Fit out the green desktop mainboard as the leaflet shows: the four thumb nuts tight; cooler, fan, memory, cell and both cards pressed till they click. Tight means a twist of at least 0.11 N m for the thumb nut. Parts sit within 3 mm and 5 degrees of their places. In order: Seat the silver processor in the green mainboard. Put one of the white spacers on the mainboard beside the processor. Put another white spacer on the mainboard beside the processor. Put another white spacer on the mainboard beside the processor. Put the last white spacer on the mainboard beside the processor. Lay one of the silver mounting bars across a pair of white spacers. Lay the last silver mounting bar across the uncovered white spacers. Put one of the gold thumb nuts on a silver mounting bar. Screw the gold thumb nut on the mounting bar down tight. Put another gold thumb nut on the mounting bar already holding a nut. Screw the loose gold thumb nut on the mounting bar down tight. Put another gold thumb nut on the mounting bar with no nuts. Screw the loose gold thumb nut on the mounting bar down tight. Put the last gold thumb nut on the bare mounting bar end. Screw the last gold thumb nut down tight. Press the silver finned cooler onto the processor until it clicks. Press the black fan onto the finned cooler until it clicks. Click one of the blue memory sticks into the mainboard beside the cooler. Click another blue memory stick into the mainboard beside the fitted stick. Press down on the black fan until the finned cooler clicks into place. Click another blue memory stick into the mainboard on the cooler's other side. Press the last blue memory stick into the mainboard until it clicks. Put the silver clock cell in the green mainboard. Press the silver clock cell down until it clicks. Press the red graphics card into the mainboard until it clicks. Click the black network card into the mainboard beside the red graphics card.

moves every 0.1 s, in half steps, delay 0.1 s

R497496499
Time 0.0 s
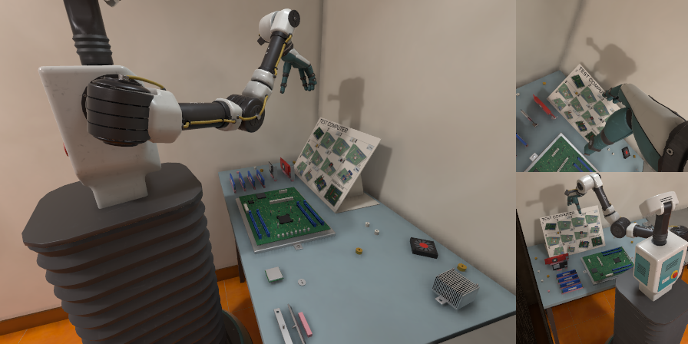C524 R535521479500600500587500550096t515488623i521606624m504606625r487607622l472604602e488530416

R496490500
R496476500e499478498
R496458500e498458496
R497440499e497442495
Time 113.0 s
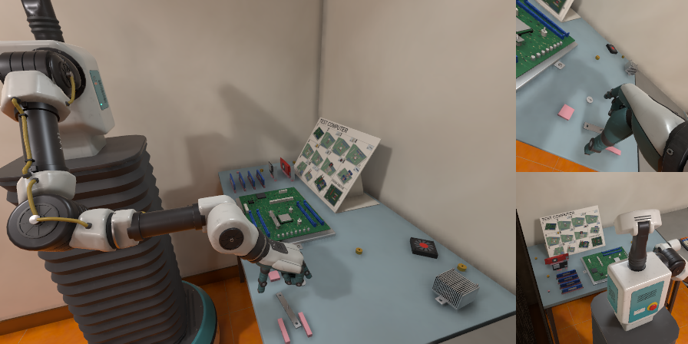C524 R509615345505600501597495523067t515491624i515602625m506544574r490540566l478539559e404560335

R499512456499482507500t500510492i500487489
R498516468498484505500t501511484i501485483
R499518483t501510486i501489485
R499512498t501511491i501491493
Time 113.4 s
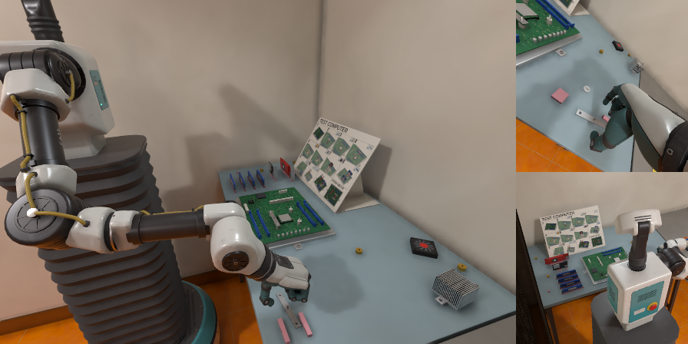C524 R509618336501600500594499534036t516511616i515581615m506544574r490540566l478539559e408556333

Rt501510497i501490499
R499496503500500500500t501505499i501495500
Ri500495500
Ri500497500
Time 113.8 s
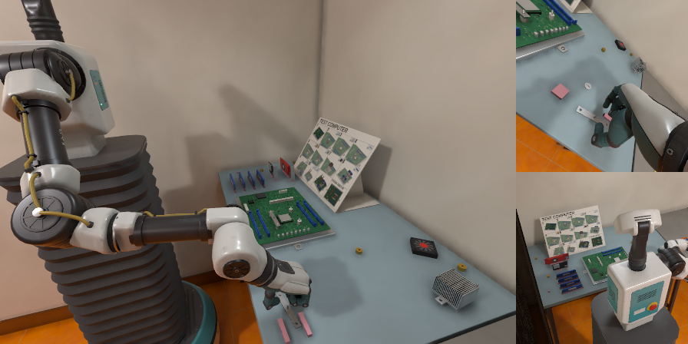C524 R509620336500600500594500535019t517523607i517569608m506544574r490540566l478539559e409556334

Rt500501500
Rt500504500i500499500
Rt500503500
Rt500502499i501497499m500500499r500500499
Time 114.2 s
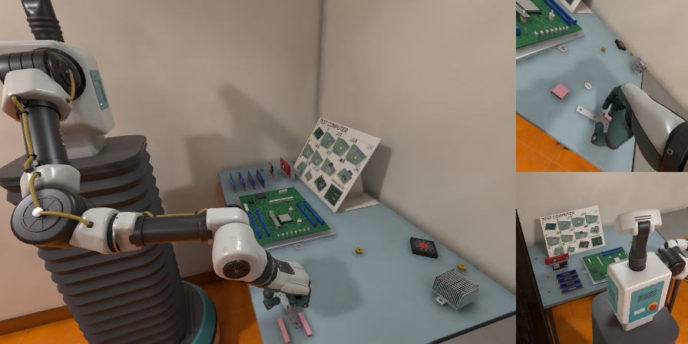C524 R509620336500600500594500535016t517524606i517567608m506544574r490540566l478539559e409556334

Ri500499499m500499500r500501500
Rt500502499i500497498m500500499r500500499l501500499
Rt500501501i499501501m500500501r500500501l501500500
Ri500502501
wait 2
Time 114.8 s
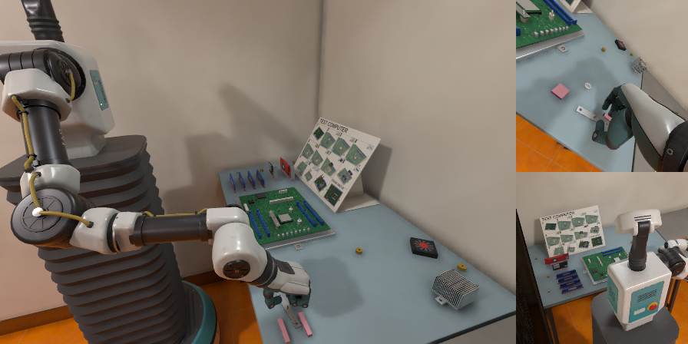C524 R509620336500600500594500535012t517527606i517566608m506544574r490540566l479539559e409556334

R501510502500496500500
R501524502500492500500
R501530502
R500526500
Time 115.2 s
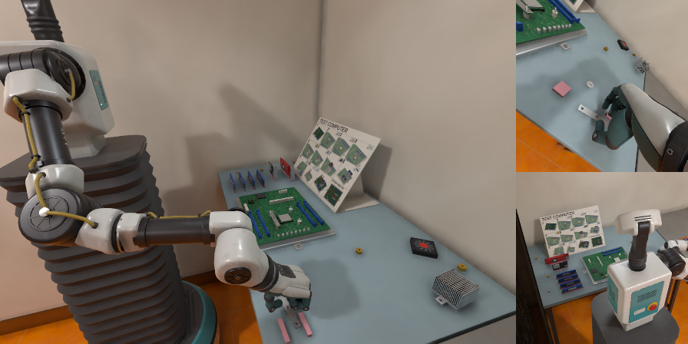C524 R510623336500600500592500538013t517527607i518567608m506544575r490540567l479539559e410557336

R501520502
R499514503
hold
hold
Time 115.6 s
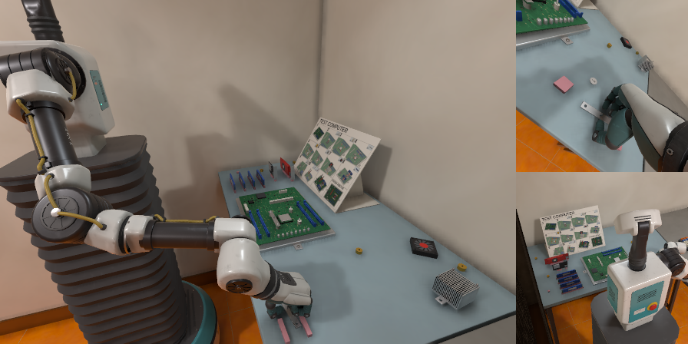C524 R510628335500600500592500539013t517527607i518567608m506544575r490540567l479539559e412559339

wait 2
R498498501
hold
R498500501
hold
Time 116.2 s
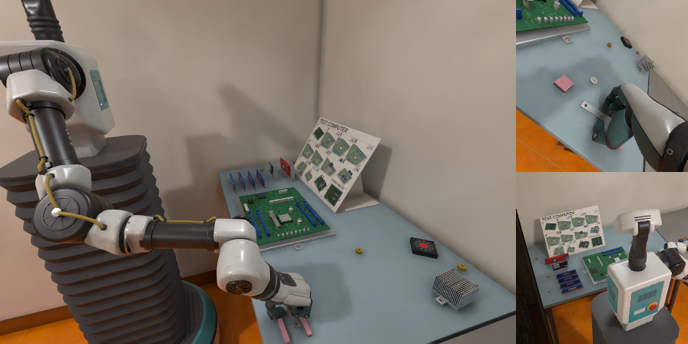C524 R510628335500600500592500539013t517527607i518567608m506544575r490540567l479539559e412559339

R497500504
Rt500505500i500495500
hold
Ri500495500
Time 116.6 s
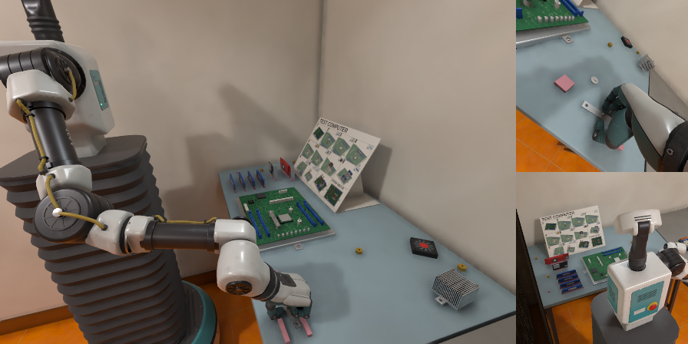C524 R510628336500600500592500539009t517530607i518564608m506544575r490540567l479539559e412559339

Ri501495500
Ri501495500
Rt501502500i501495500
Rt501503500i500499500
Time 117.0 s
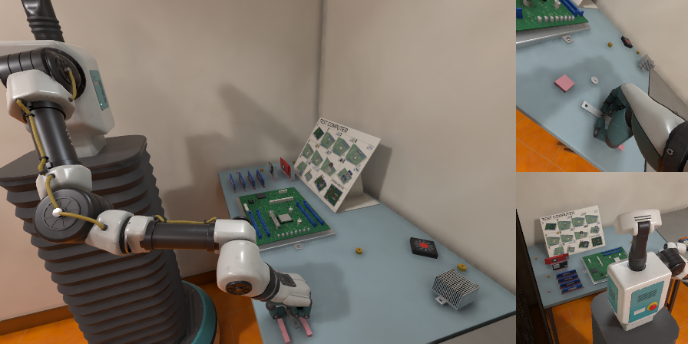C524 R510628336500600500592500539004t517533607i519558608m506544575r490540567l479539559e412559339

Rt501501500i500499500
R498498501t500501498i500497498m500500499r500500499
Rt500503497i501494497m500500497r500500497l500500497
hold
R499498503t500505498m500500497r500500497
R499500503m500500497r500500497l501501498
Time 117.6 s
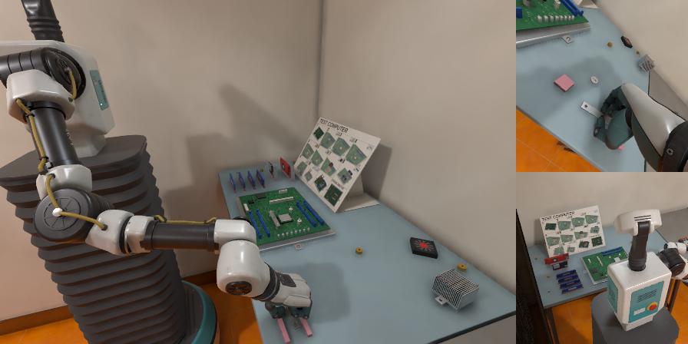C524 R510628335500600500592500539003t518533607i519558608m506544572r490540564l479539557e412559339

Rm500500497r500500497l501501498
Rm500500497r500500497l500501498
hold
Rm500500497r500500497l500500498
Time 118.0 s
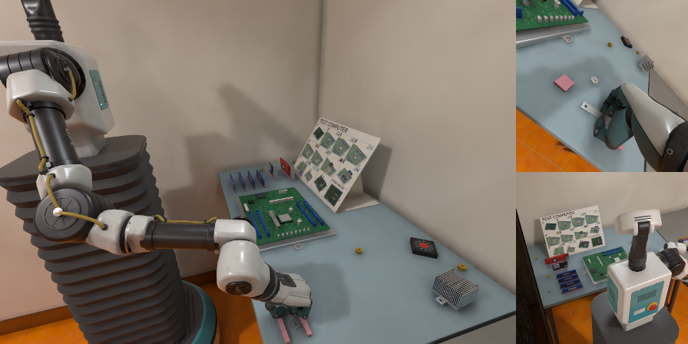C524 R510628335500600500592500539003t518533607i519558608m507544568r490540560l479541554e412559339

hold
Rm500500497r500501498l500501498
hold
R499494503m500501498r499501499l500501499
R499490503
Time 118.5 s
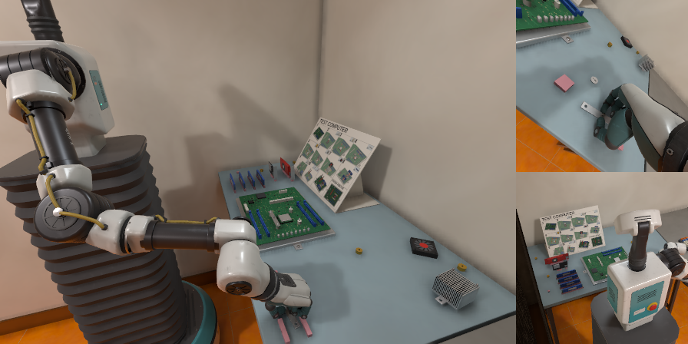C524 R510628335500600500592500539003t518533607i519558608m507544564r490541557l478541552e412559339

R498480501
R498470501m500500499r500501499l500500499
R502468495500504500500
R512476483500510500500
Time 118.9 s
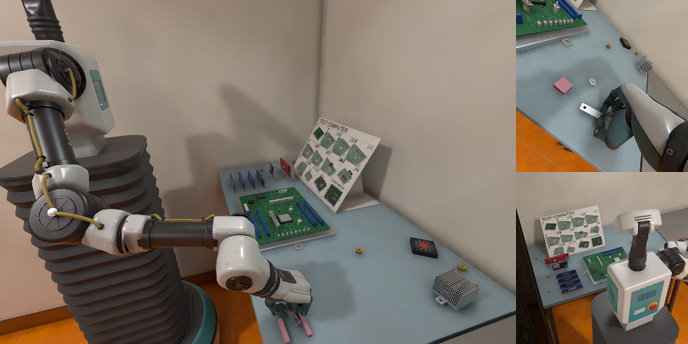C524 R510625335500600500592500538003t517533607i519557608m507545563r490542557l478542551e411558338

R521488474500516500500
R524494471500516500500
R521496474500514500500
R517496476499512498500
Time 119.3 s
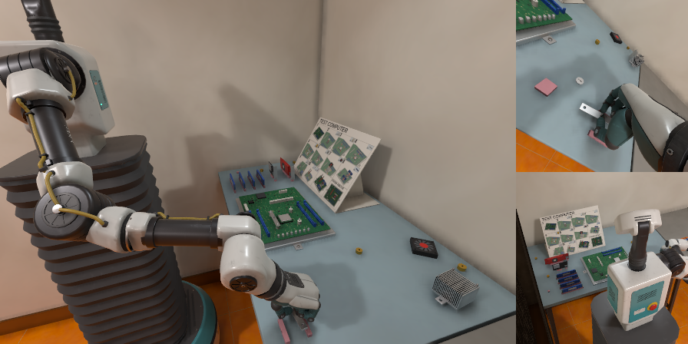C524 R514623330500600501596500530003t517533607i519557608m507545563r490542556l478542551e414557338

R515496480497510499500
R510498484
R507496492
R501496497
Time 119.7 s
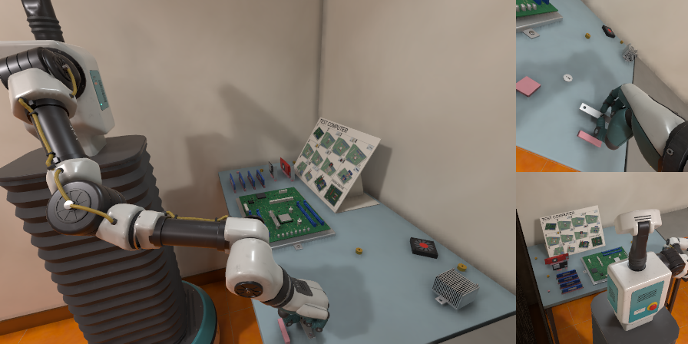C524 R517624326500600500597500524003t517533607i519557608m507545563r490542556l478542551e418556340

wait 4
R498494501
hold
hold
hold
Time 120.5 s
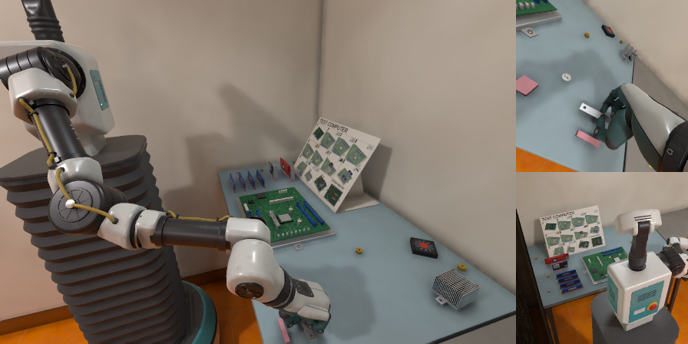C524 R517623326500600500597500524003t517533607i519557608m507545563r490542556l478542551e419556340

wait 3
R498498501
R501502502
R501506502
R502508504
R499508503
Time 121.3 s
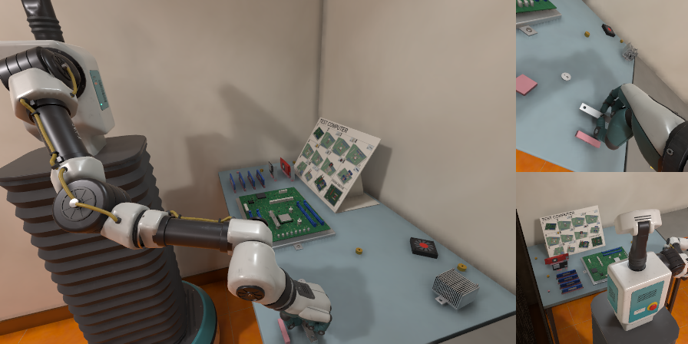C524 R518625325500600500597500524003t517533607i519557608m507545563r490542556l478542551e420556341

R499508503
R496506502
R496496502
hold
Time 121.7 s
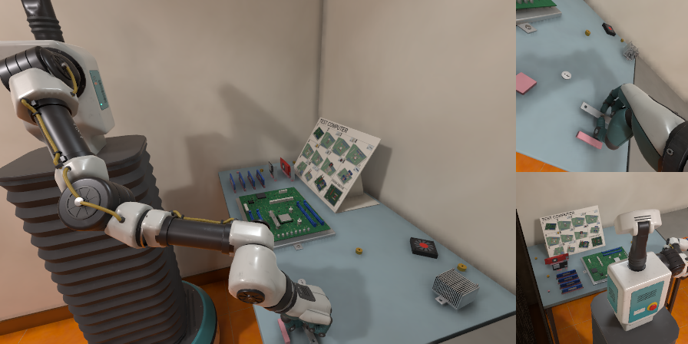C524 R518626326501600500597500524003t517533607i519558608m507545563r490542556l478542551e422556342

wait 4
Rt500504498r500501500
Rt500502499i500498499
Rt500499500i500501500r500499500
Rt500497501i500503500r500499500
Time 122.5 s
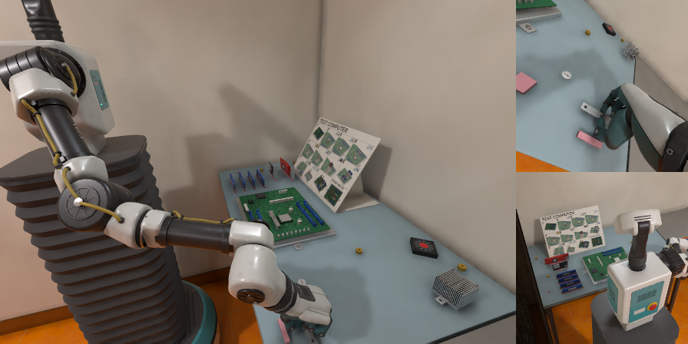C524 R518626325500600500597500524003t517533607i519558608m507545563r490542556l478542551e421556342

Rt500495501i500505500
Rt500493500i499510500m500499504r500500503l500499503
Rt500495499m500498507r500499503
Rm500498507r500499507l501498506
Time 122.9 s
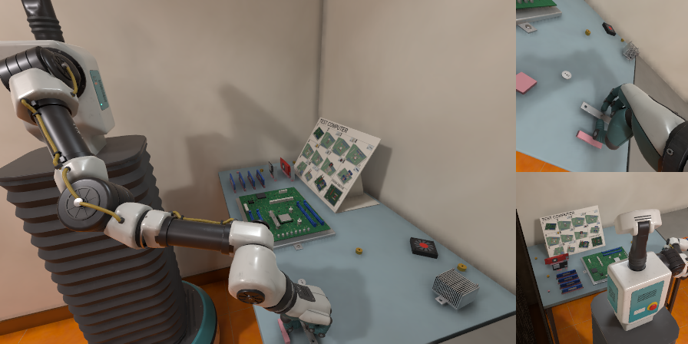C524 R518626325500600500597500524011t517528608i518563608m507544564r490541557l478541551e421556342

Rm500500506l500499504
Ri499500500m500501505l500500503
Rr500500502l500500502
Rr500500502
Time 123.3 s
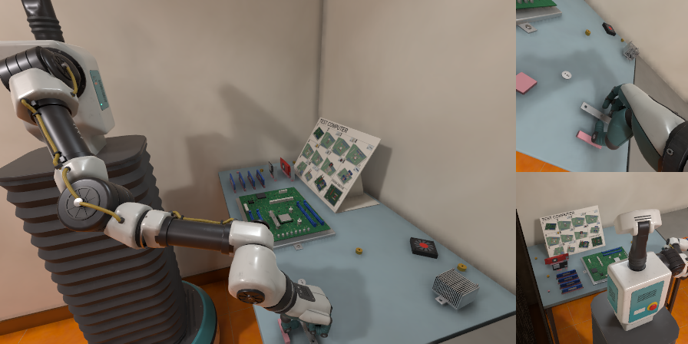C524 R518626325500600500597500524016t517525607i517568608m507543572r490540564l478540557e421556342

Rr500500502
R496486502l501500501
R496474502
R496460502
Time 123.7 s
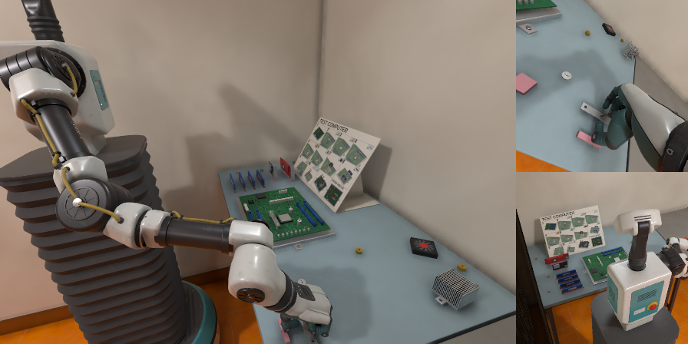C524 R518625326500600500597500524016t517525607i517568608m507544574r490540566l479539559e421556342

R497454504
R498456501
R499464503
R498478501
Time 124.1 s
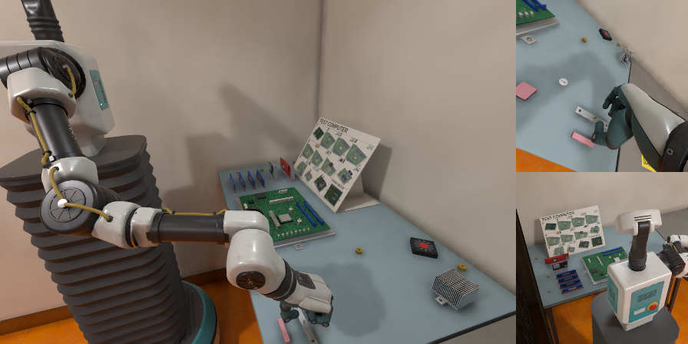C524 R518618326500600500597500524016t517525607i517568608m507544574r490540566l479540559e418554338

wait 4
R497496504
hold
hold
hold
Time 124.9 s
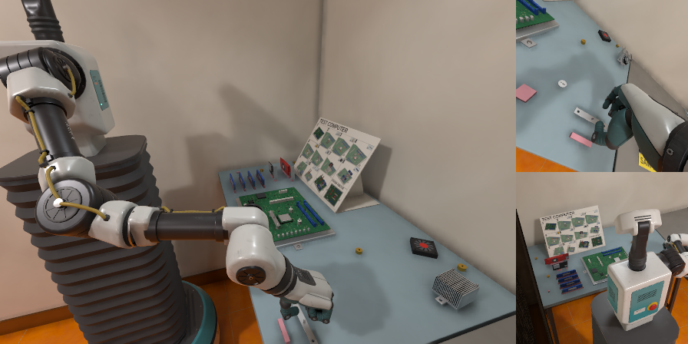C524 R518616326500600500597500524016t517525607i517568608m507544574r490540566l479540559e417554337

Rt500500501i500501502
Rt500494508i498509510
Rt500481516i497522516
Rt500470515i499529512
Rt498471507i500523505
Rt499482501i501512500
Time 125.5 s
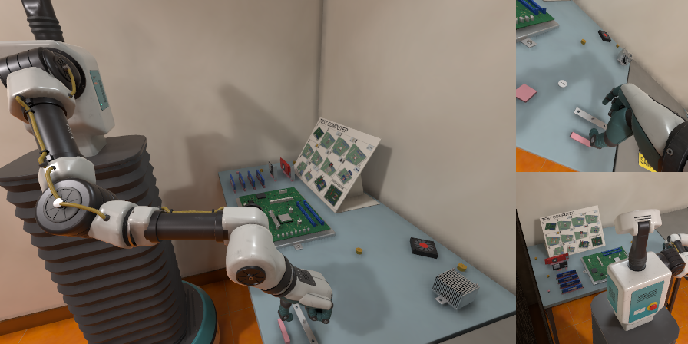C524 R518616326500600500597500524046t517507623i514591624m507544574r490540566l479540559e417554337

Rt498492499i500506499
hold
Ri500503499
R496494502501500497500t500512501i500488501
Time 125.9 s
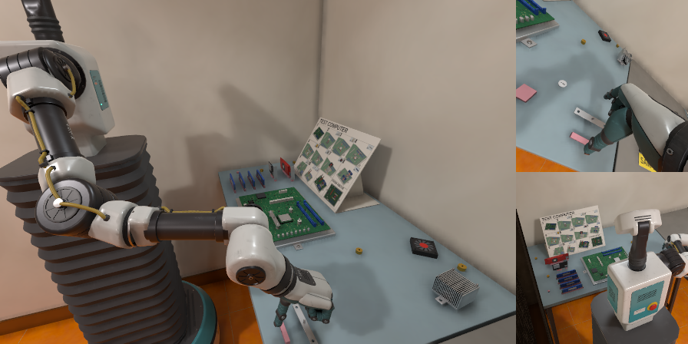C524 R518616326500600500597500524071t515488623i515604624m507544574r490540566l479540559e417554337

R493492503503500492500t500511501i500488501
R492490506504500489500t500514500i500486500
Rt500511500i500488500
Rt500513500i500487500
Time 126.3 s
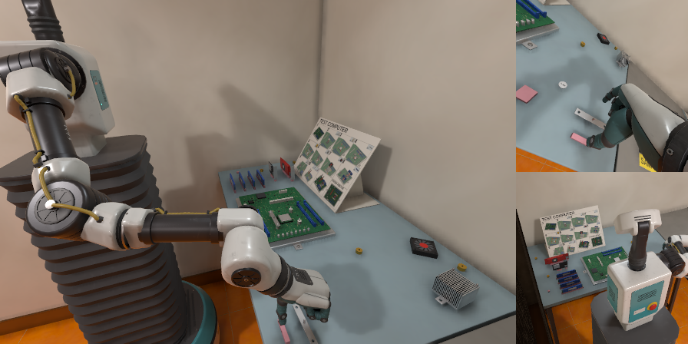C524 R517616326504600501597496524052t515501624i515592625m507544574r490540566l479540559e415554334

Rt500514500i500487500
Rt500512500i500488500
Rt500510500i500488500
Rt500509500i500490500
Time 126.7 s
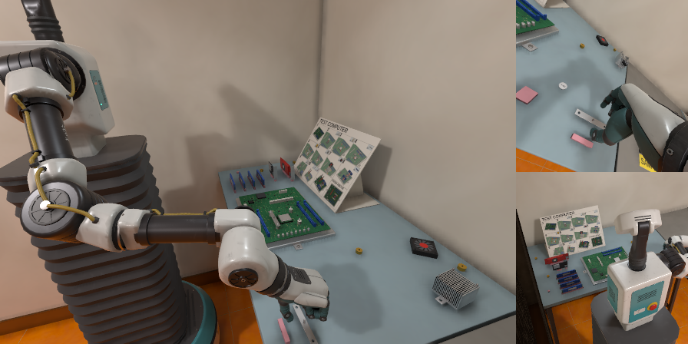C524 R517615326505600502597494524028t515517624i515575625m507544574r490540566l479540559e414554334

R496496502t500509500i500495500
Rt500501500i500498500
Rt500505499i501492499m500500498r500500498l500500499
Rt500501500i500498500m499500500r499500500l500500501
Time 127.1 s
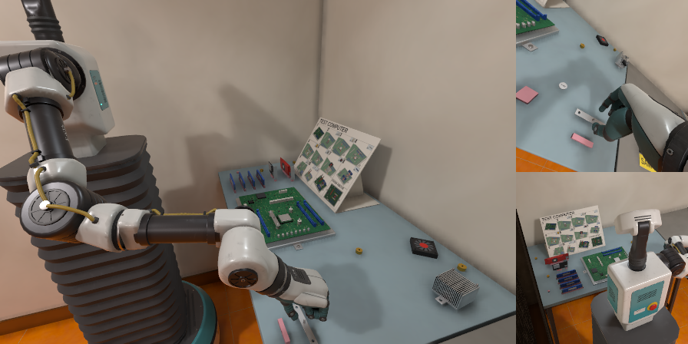C524 R517615326505600502597494524014t515526624i515566625m507544574r490540566l479540559e414554334

Rt501506499i501495499m500500499r500500499l500500499
Rt500501500i500503500m500500501r500500501l500500501
Rm500500501
Ri499504501
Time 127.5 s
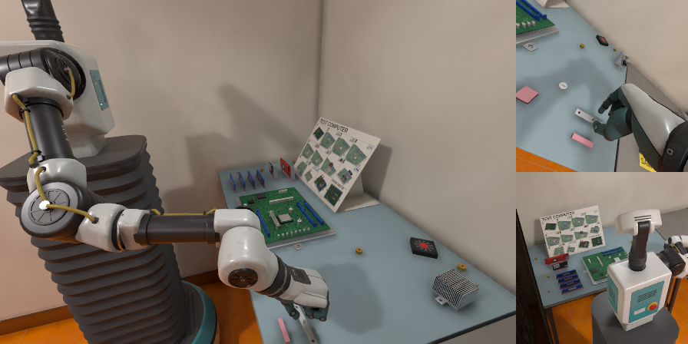C524 R517615326505600502597494524008t516530624i516562625m506543573r490540565l479540559e414554334

hold
hold
R498512501500496500500
R498526501500494500500
R498532501
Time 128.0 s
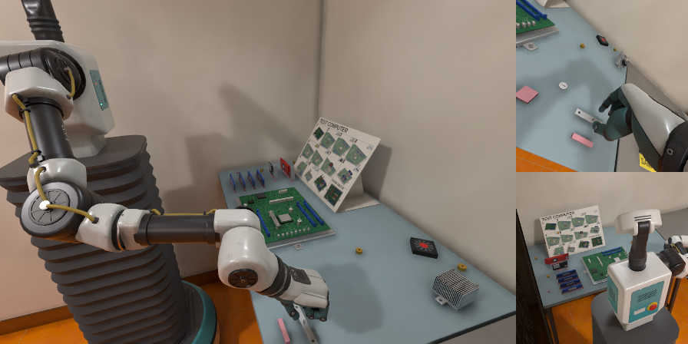C524 R517616326505600502597494525011t515529624i515566626m506544574r490540566l479540560e414554334

R498526501
R498520501
R498514501
hold
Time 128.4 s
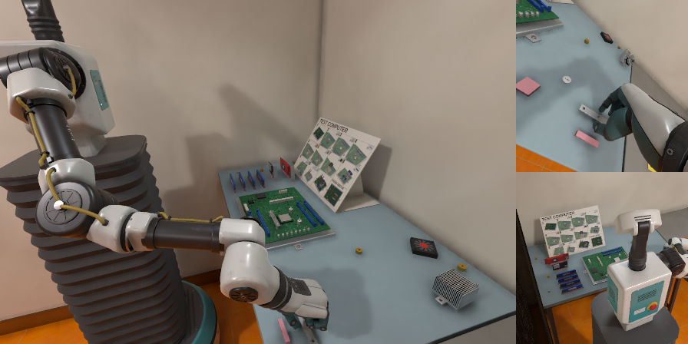C524 R517622326505600502596495527011t515529624i515566626m506544574r490540566l479540560e417555338

R497498504
hold
Rt500504500i501494500
hold
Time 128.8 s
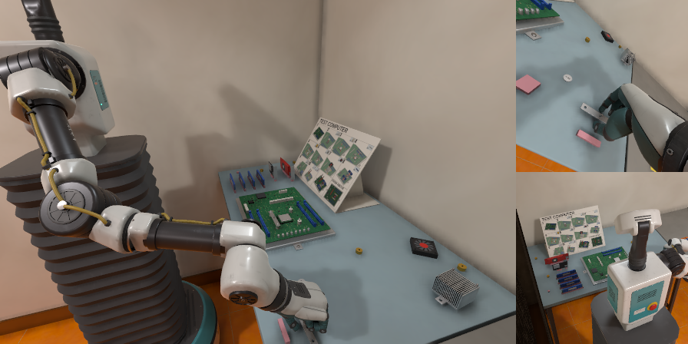C524 R517624326505600502596495527011t515529624i515566626m506544574r490540566l479540560e417555338

Rt500504501i501494500
Rt500503500i500499499
Rt500504500
Rt500505500
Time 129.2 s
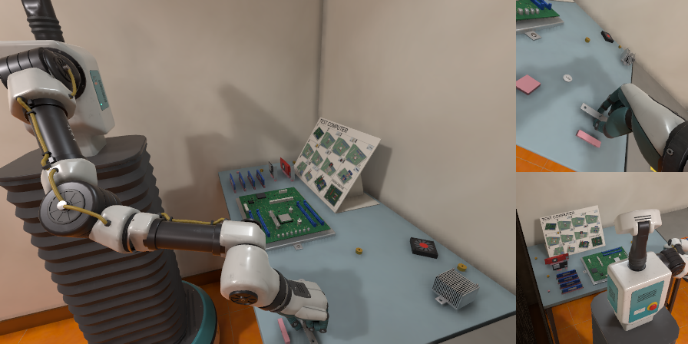C524 R517623326505600502596494527004t515533625i516561626m506543574r490540566l479540560e417555338

Rt500501500
Rt500504499i500495499m500500499r500500499l500500499
Rt500507497i501490497m500500497r500500497l500500497
Rt500509497i501490497l501500497
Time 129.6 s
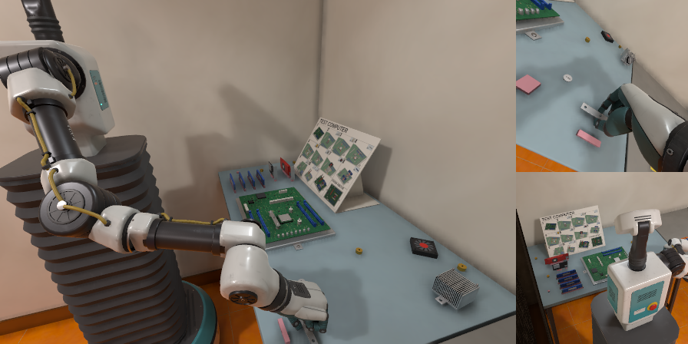C524 R517623326505600502596494527003t515535625i516561625m506544574r490540566l478540559e417555338

Rt501509497i502490497m500500497r500500497
Rm500500497r500500497l501501498
Rm500500497l501500498
Rm500500497r500500497l500500498
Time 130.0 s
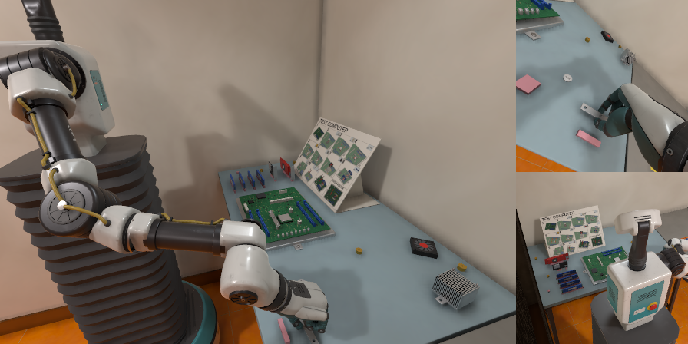C524 R517623326505600502596494527001t515536624i516560625m506544570r490540562l479540556e417555338

Rm500500497l500500498
R498494501m500500497r500501497l500500498
R498480501
R498462501m500500497r500501498l500501498
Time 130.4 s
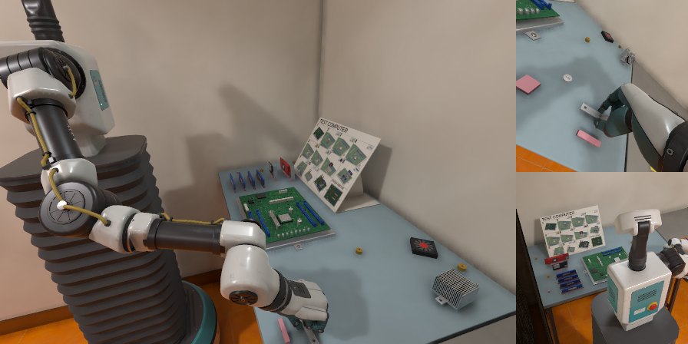C524 R517623326505600502596495527001t515536624i516560625m506544566r490541559l479540553e417555338

R496444502
R496438502
R497454504m500501499r499501499l500501499
R499478503
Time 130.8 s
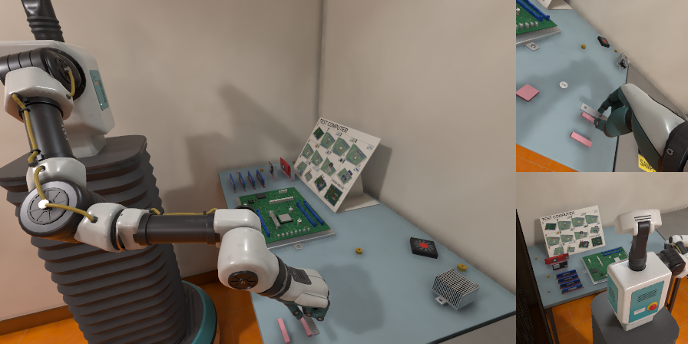C524 R517614326505600502596494527001t515536624i516560625m507544564r490541557l478541551e414553333

hold
hold
hold
B500500501
B502499509
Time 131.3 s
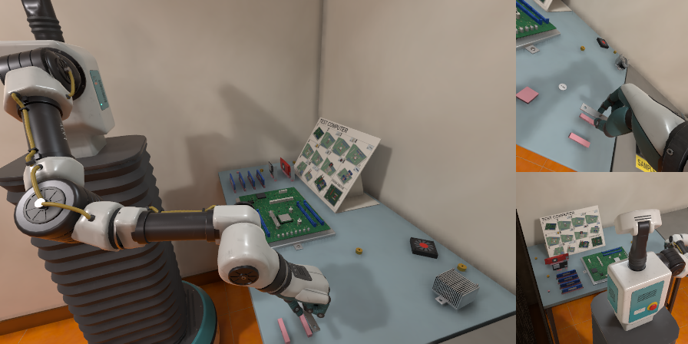C524 R517613326505600502596495527002t515536624i516560625m507545563r490542556l478542551e414552332

B507498523
B512498540
B516497554
B519497565
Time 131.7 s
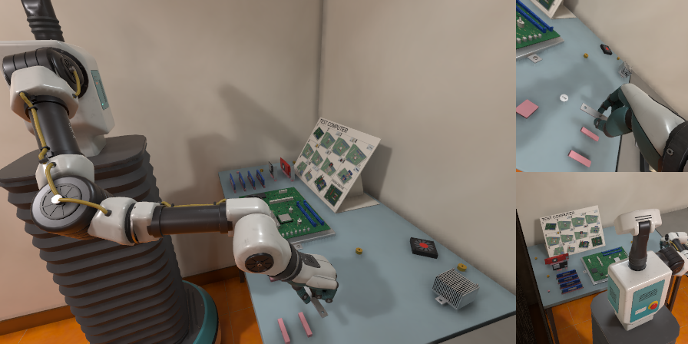C524 R524612335506600502594494533002t515536624i516560625m507545563r490542556l478542551e422552336

B521496571
B521496574
B520496570
B518497562
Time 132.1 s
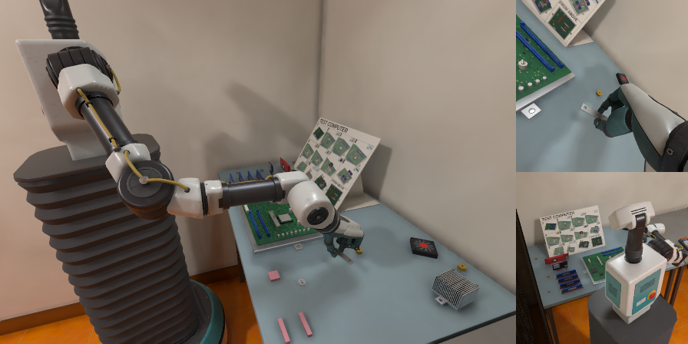C524 R549613369505600503586495550002t515536624i516560625m507545563r490542556l478542551e447552350

B514498550
B509498534
B505499518
hold
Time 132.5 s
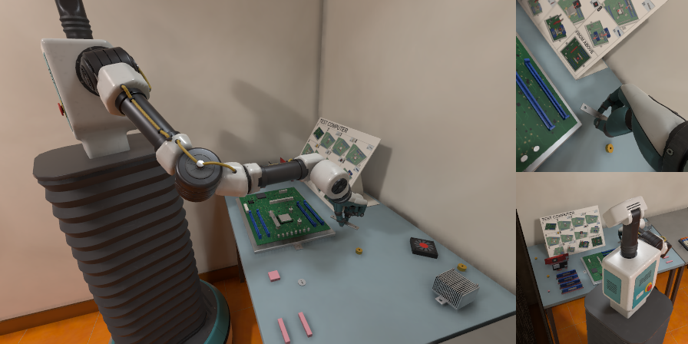C524 R562613399504600503578495562002t515536624i516560625m507545563r490542556l478542551e464552364

hold
hold
hold
hold
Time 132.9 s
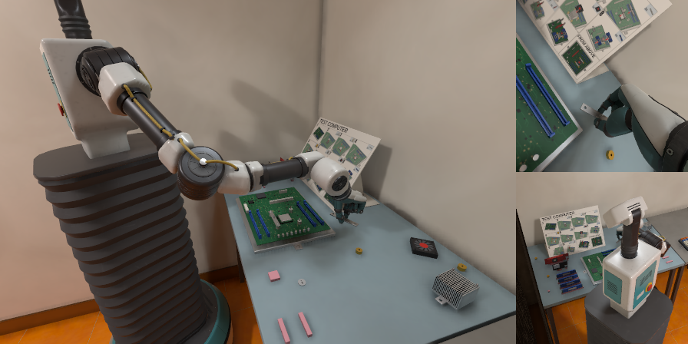C524 R562613400504600504577494563002t515536624i516560625m507545563r490542556l478542551e465552364

hold
hold
hold
R476492509500508500500
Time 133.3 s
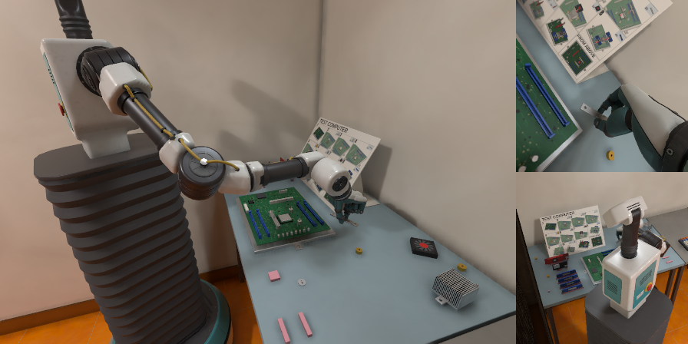C524 R562613400504600504577495563002t515536624i516560625m507545563r490542556l478542551e465552365

R450488522500516500500
R421484534500524500500t503509497r500501499
R404480541500530500500
R396480547500534500500
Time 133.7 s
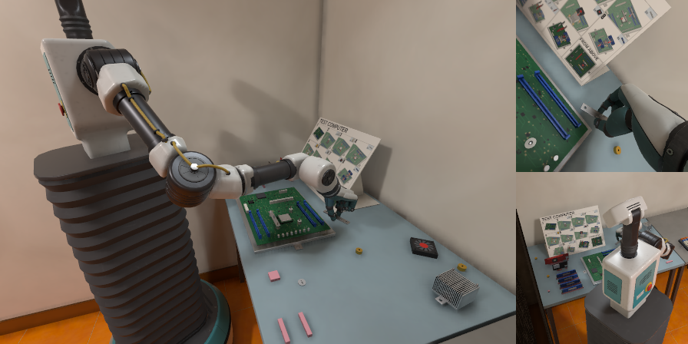C524 R554611403504600503583495556002t516536624i516560625m507545563r490542556l478542551e458553358

R393480549500536500500
R398484547500534500500t500509497
R411492541500530500500
R439508529501522502500
